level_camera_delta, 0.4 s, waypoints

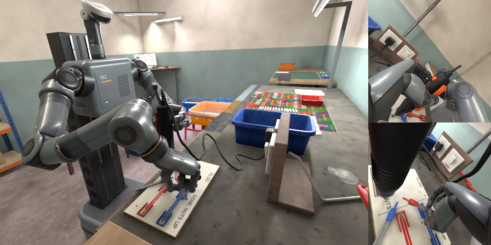R -17 337 382, -2 100 0, 99 2 12, 0, tips 18 34 108, 24 53 110, 6 45 63, -13 39 58. L -61 192 492, -31 4 -95, -95 3 31, 40, tips 17 -17 124, 26 -74 125, 6 -74 125, -13 -38 59. Base. Camera 370, -2 37 93, 100 5 0

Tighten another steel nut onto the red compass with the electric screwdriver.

R500500500500500500501t502509496i499492495m500500500r500501500 L499495500500500500485t502481497i499509499m500509498r500499500 B500500500
